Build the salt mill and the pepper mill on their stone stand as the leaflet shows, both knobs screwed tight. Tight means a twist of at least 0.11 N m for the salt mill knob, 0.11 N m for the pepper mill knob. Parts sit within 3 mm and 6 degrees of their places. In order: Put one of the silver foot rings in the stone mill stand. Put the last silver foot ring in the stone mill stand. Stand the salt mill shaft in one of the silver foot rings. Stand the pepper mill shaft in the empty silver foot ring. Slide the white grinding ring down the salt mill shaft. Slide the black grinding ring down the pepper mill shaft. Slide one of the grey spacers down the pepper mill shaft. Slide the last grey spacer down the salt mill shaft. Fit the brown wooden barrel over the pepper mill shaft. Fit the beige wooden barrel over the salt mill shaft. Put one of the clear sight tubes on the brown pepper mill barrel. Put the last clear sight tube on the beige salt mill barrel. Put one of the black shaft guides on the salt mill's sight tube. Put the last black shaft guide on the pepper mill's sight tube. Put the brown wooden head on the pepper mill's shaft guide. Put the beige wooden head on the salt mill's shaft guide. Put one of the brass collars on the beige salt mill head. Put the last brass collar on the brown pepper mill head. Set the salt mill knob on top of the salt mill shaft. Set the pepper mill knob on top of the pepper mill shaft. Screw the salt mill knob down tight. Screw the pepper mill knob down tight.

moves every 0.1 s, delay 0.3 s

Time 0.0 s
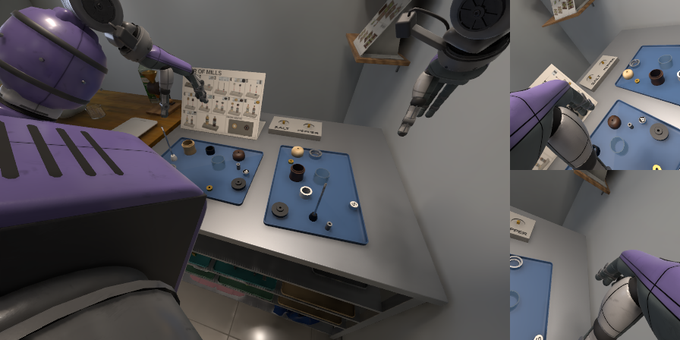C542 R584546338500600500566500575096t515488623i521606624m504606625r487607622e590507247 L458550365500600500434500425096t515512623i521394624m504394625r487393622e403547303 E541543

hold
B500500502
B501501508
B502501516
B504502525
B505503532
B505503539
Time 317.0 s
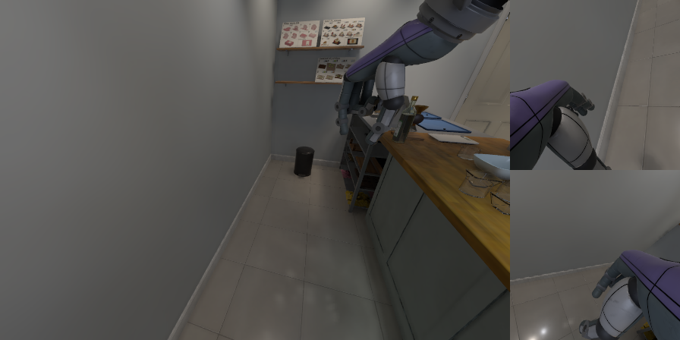C528 R543521320500600500461500592022t515521624i515573625m506543574r490540566e611507266 L447691275500600500539500408096t515512623i521394624m504394625r487393622e428606192 E494529

B524500474
B518500481
B512500488
B505501494
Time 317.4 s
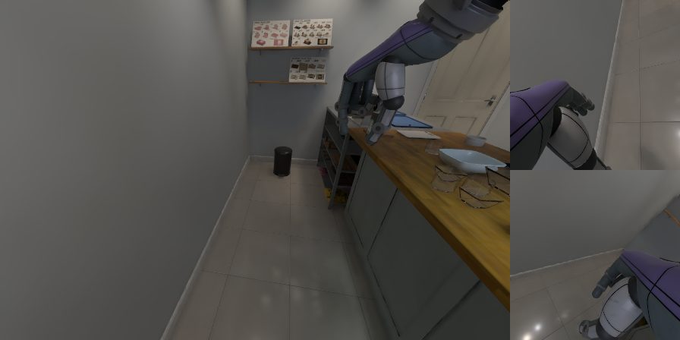C528 R543521320500600500461501592022t515521624i515573625m506543574r490540566e611507265 L447691275500600500539500408096t515512623i521394624m504394625r487393622e428606190 E494529

hold
hold
hold
hold
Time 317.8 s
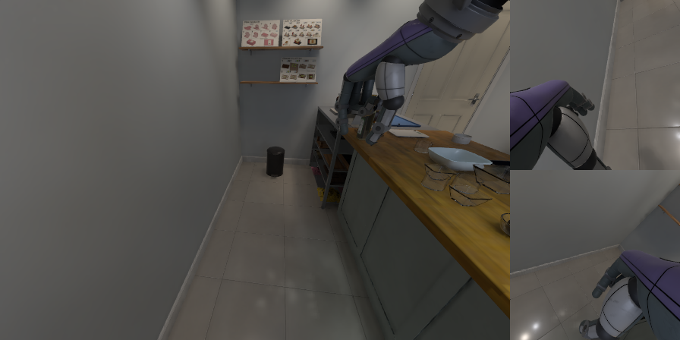C528 R543521320500600500461501592022t515521624i515573625m506543574r490540566e611507266 L447691275500600500539500408096t515512623i521394624m504394625r487393622e428606192 E494529

hold
B501500500
B504500500
B508500499
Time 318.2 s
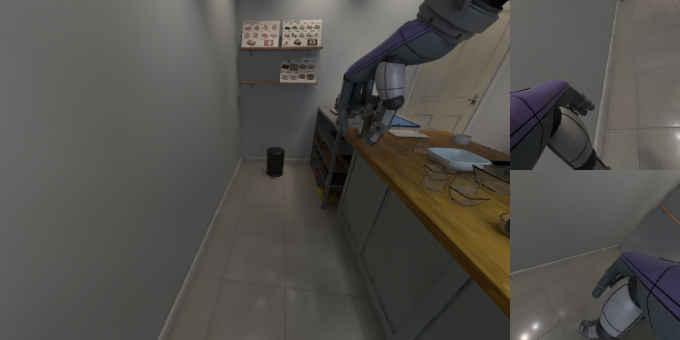C528 R543521320501600500461500592022t515521624i515573625m506543574r490540566e611507266 L447691275500600500539500408096t515512623i521394624m504394625r487393622e428606192 E494529

B512500499
B515499499
B518499498
B522499498
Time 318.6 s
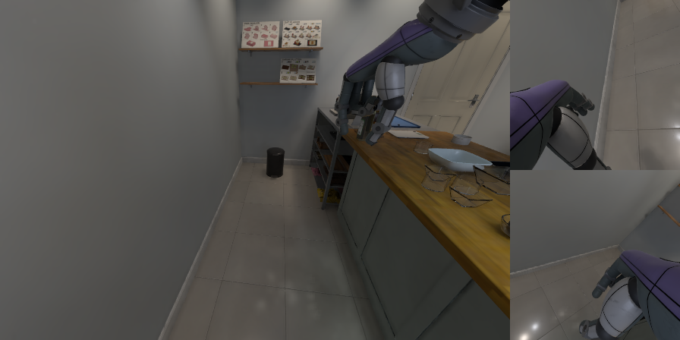C528 R543521320501600500461500592022t515521624i515573625m506543574r490540566e611507266 L447691275500600500539500408096t515512623i521394624m504394625r487393622e428606193 E494529

B526499498
B529499497
B531499497
B535499497
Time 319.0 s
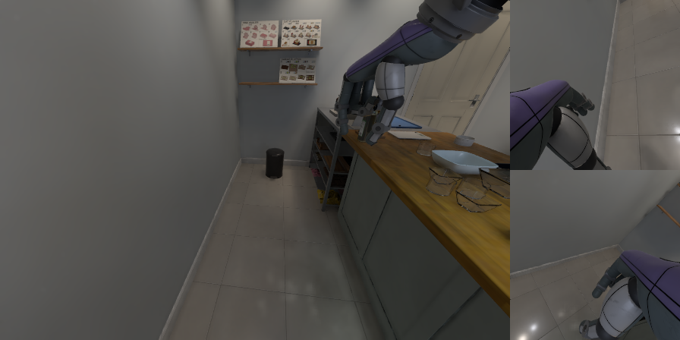C528 R543521320501600500461500592022t515521624i515573625m506543574r490540566e611507266 L447691275500600500539500408096t515512623i521394624m504394625r487393622e428606193 E494529

B538499497
B542498496
B545498496
B548498495
